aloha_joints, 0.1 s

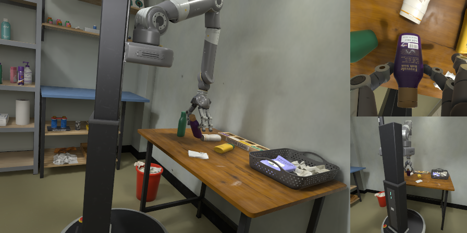R joints -26 57 4 118 -11 12 92, 398 203 869, -9 -2 -100, 51 -86 -3, 57, tips 0 -41 175, 30 99 175, 0 39 178, -30 97 175. Torso joints 968. Base. Camera -46 -1096 1162, 23 95 -19, 97 -21 13
[-0.458, 0.993, 0.063, 2.062, -0.184, 0.208, 1.611, 0.37, 0.000, -0.041, 0.175, 0.030, 0.099, 0.175, 0.000, 0.039, 0.178, -0.030, 0.097, 0.175, 0.968, 0.000, 0.000, 0.000]

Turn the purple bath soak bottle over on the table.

[-0.516, 0.994, 0.018, 2.206, -0.088, -0.156, 1.713, 0.28, 0.000, -0.021, 0.171, 0.030, 0.098, 0.175, 0.000, 0.009, 0.169, -0.030, 0.094, 0.177, 0.968, 0.000, 0.000, 0.000]
